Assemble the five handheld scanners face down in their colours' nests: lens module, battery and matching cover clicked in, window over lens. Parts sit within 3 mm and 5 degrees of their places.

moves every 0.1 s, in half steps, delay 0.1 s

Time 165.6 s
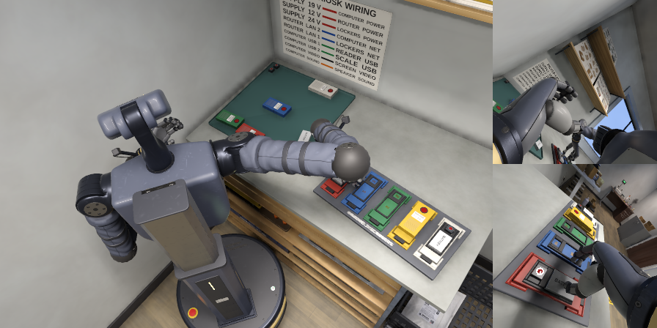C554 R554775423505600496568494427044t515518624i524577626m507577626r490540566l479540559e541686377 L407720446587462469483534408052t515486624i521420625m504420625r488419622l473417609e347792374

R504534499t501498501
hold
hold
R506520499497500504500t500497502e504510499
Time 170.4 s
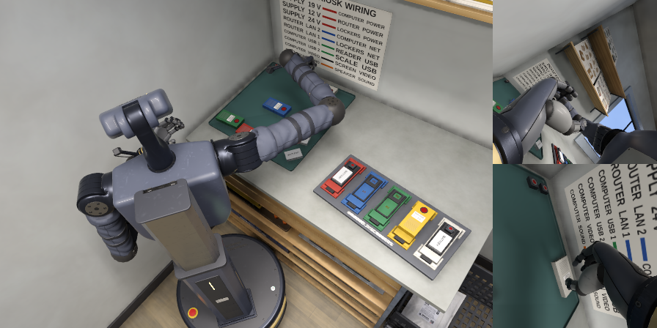C554 R529767550542591494511501599016t515525624i515569625m506543574r490540566l478539559e539722455 L408720446587462469482534408052t515486624i521420625m504420625r488419622l473417609e347792374

R420498589502438500500
R418498587504438501500
R416502587504440501500
R417504585502440500500
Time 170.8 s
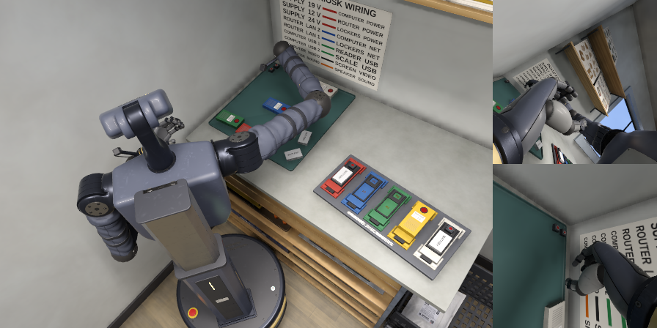C554 R509767573539591516460501592016t515525624i515569625m506543574r490540566l478539559e525726470 L408720446587462469482534408052t515486624i521420625m504420625r488419622l473417609e347792374

R422516575502444500500
R434534565502452500500
R452544548502464500500
R469540530502478500500
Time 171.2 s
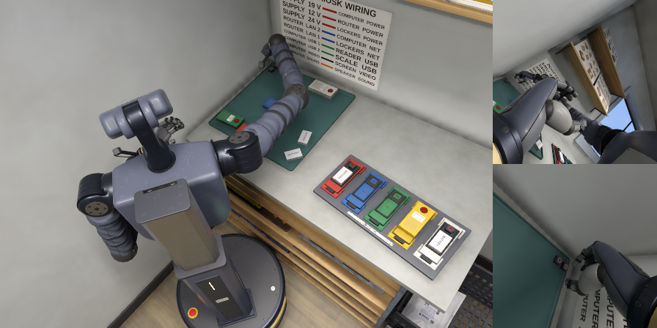C554 R495771588531591528431501572016t515525624i515569625m506543574r490540566l478539559e511728481 L408720446587462469483534408052t515486624i521420625m504420625r488419622l473417609e347792374

R485526516502488500500
hold
hold
R500500500
